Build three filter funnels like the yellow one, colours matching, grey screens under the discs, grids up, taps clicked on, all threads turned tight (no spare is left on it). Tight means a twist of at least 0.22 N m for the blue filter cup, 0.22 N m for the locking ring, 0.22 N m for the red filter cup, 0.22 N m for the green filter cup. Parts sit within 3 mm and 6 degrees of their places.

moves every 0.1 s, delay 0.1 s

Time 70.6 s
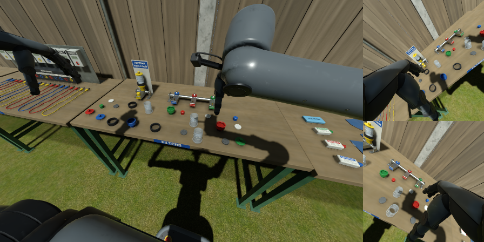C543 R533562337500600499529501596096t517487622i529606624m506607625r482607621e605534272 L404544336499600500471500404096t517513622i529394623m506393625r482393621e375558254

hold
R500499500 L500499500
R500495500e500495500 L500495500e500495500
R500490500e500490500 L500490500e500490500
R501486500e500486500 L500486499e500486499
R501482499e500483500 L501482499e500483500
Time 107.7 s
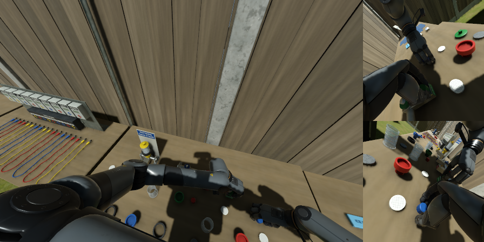C543 R597693273500600500412500548037t517520624i526573625m506574624r485574621e622582203 L567681300502600501404502529015t517472623i524443623m506438624r487445621e457613296

hold
L500500500
hold
hold
hold
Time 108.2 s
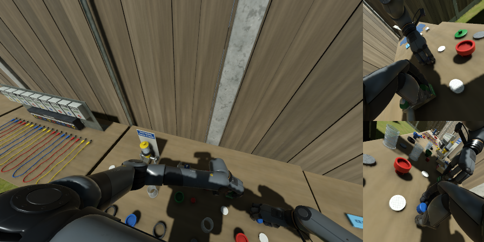C543 R597693273500600500412500548037t517520624i526573625m506574624r485574621e622582203 L566681300502600501404502529015t517472623i524443623m506438624r487445621e457613296

R500498500t500502500i500498500r500498500 L501501501500501500500t503474492i499511496m500510497
R500496500t500508500i499492500m500494501r501493500 L501501501500502500500t501488497i500505498m500504498
Rt500513500i499487500m500489501r501488500 L501501501500503500500t499500500i500499500m500499500
R501499500t500512500i499487500m500488500r501487500 L500499501500503501500t500501500r500499500
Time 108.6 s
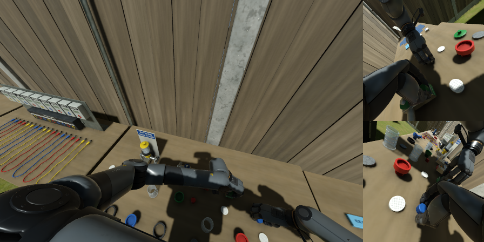C543 R597692273500600500412500547029t517525624i525569625m506571625r485570621e622582203 L567681300502600501405502531016t517473624i524443624m506438624r487445621e457613297

Rt500504499i499493499m500494499r501494500 L499488501t500501499i500498500m500498500r500498500
Rt501507498i500494498r501494500 L495476501500501500500t500501499i500498500m500498500r500497500
Rt502520494i499489496m500495498 L479473502500502500500t500503500i500497500m500497500r500495500
Rt504531488i499483494m500493497 L460478504500504500500t500507500i501489501m500491500r499486500
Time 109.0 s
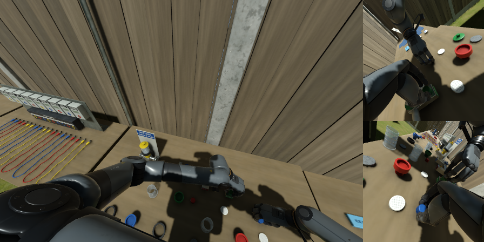C543 R597692273500600500412500548019t516528624i525563625m506564625r486559621e622581202 L564674300502600501406501533021t517475623i525440624m506435624r486442621e455612299

Rt505535485i498480492m500491496 L448486505499505500500t500506500i501488501r499488500
R499498500i498479492m500489496r500499499 L444491505499505501500t500503500r499491500
R499490500m500488495 L444493505500505501500i500496500r499494500
R498481501t507532486r500499500 L445495504500505501500i500498500
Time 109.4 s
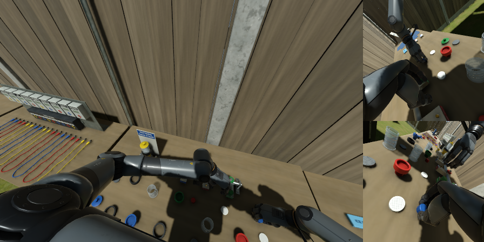C543 R597691273500600500412500548017t514531623i525563625m506565625r487557621e622581202 L543669302502600501408501540037t517481623i526428625m506427624r485429621e437608301

R486476507500499500500t507531487 L445496504499504501500
R472475513500498500500t507530488i498479492 L444495505499504501500
R461477519500497500500t507529488i498480492m500488495 L443495505499505501500
R456480522501497500500t506528489m500489496 L443495506500505501500
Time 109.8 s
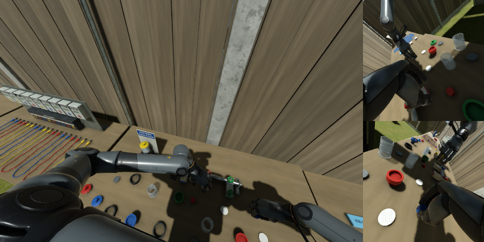C543 R589681277500600500411500546017t515531623i525563625m506565625r487556621e624576203 L520666304501600501411501545038t517480623i526427625m506426624r485426621e416600300

R453483523501497500500i498480493 L444496506500505501500
R453484523500497500500 L445495505499505501500
R453485523500497500500i498481493 L444495504499504501500
R452487523500497501500 L445495506500504501500
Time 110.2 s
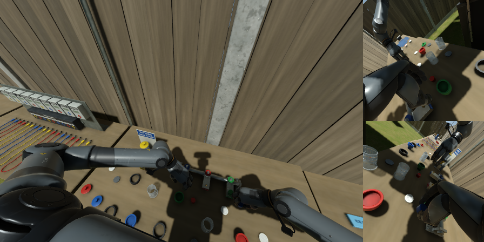C543 R569674287500600500409500542017t516531623i525564626m506565625r487556621e623581208 L496664307500600500414500552038t517480623i526427625m506426624r485426621e399587295

R451489523501497501500t506527490 L446497506500504501500
R452491524501497500500 L449498505500504501500
R452494523500497500500 L459503504500504501500
R452496523500497500500 L473507503
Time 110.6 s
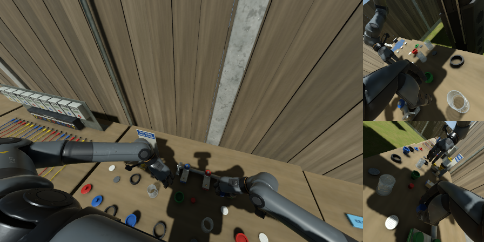C543 R549670297500600500407500537017t516531623i525564626m506564625r487556621e619593218 L474663309500600501418500557038t517480623i526427625m506426624r485426621e389572288

R451499524t505526490m500491496 L487506502499501500500
R451501524500498500500 L496502501
R451502523500497500500 L499500500
R451502523501496500500
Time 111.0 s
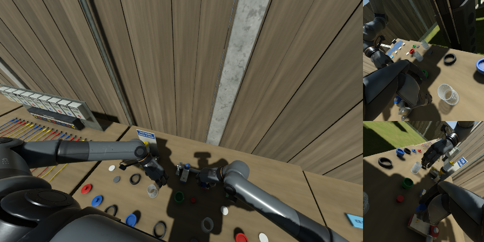C543 R527670307500600500406500534017t517530624i525564626m506564625r487556621e608605232 L469665309500600500419500558038t517480623i526427625m506426624r485426621e387570286

R453503523501497500500
R456504521501498500500
R465507516500498501500
R477509511
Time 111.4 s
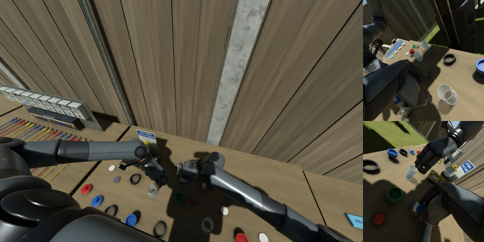C543 R508671316501600500405501530017t517530624i525564626m506564625r487556621e594612247 L468665309500600500419500558038t517480623i526427625m506426624r485426621e387570286

R490507505
R498503501501500500500
hold
hold
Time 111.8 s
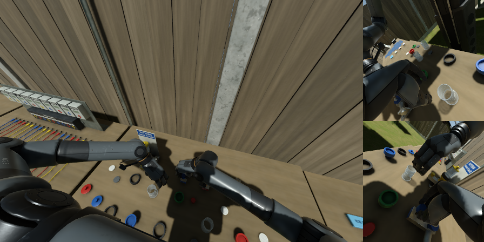C543 R504674318500600500404500529017t517530624i525564626m506564625r487556621e588613251 L468665309500600500419500558038t517480623i526427625m506426624r485426621e387570286

hold
R501502501
R502504501
R502505501
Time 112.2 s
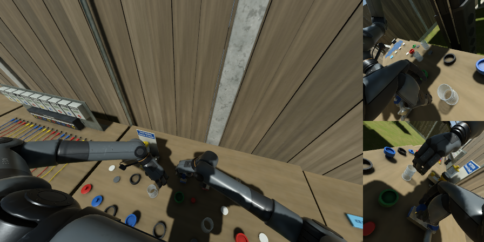C543 R504674319500600500404500529017t517530624i525564626m506564625r487556621e589613251 L469665309500600500419500558038t517480623i526427625m506426624r485426621e387570286

R502505501
R501505501
R500506500
R500506500
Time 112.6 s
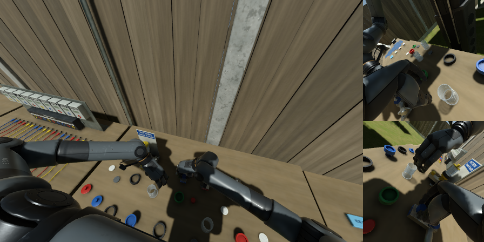C543 R505677319500600500404500529017t517530624i525564626m506564625r487556621e588613251 L468665309500600500419500558038t517480623i526427625m506426624r485426621e387570286

R500506500
R500505499
R500505499
R500506500t504527490
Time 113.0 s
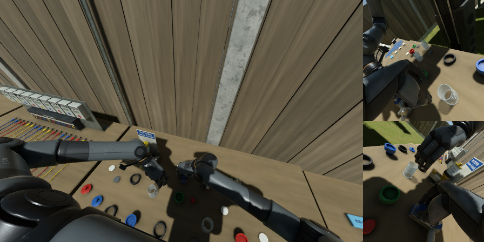C543 R504679319500600500404500529017t517530623i525564626m506564625r487556621e587614251 L469665309500600500419500558038t517480623i526427625m506426624r485426621e387570286

R501506500
R501504500
R500504499
R500506499
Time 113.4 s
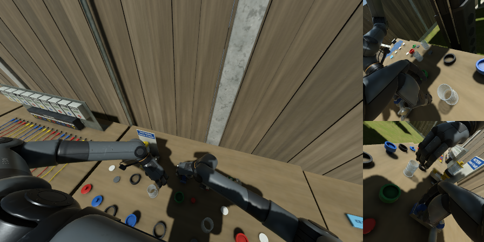C543 R504681319500600500404500529017t516531623i525564625m506564625r487556621e587614251 L469665309500600500419500558038t517480623i526427625m506426624r485426621e387570286

R501508499
R501510499
R501512500t505528489i498480492m500490497
R501513500t505529488
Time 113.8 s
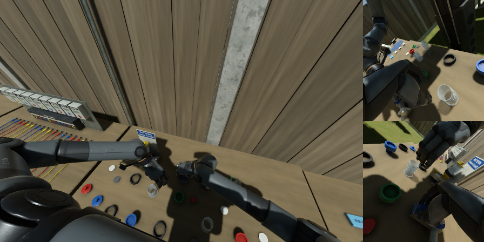C543 R504682320500600501404499529017t516530623i525563625m506564624r487556621e586615252 L468665309500600500419500558038t517480623i526427625m506426624r485426621e387570287

R501515499t504531488m500490497
R502517499t505533486i498480492m500490496
R502518499t505534486
R503520500
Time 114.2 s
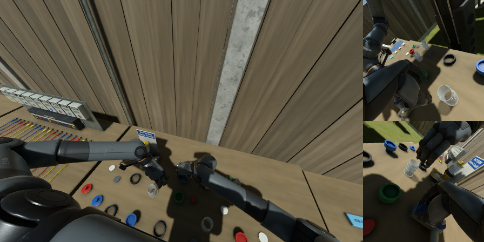C543 R504683320499600502404499529016t516529623i525561624m506563623r487556621e586615252 L468665310500600500419500558038t517480623i526427625m506426624r485426621e387570288

R500501502500500500500
hold
hold
hold
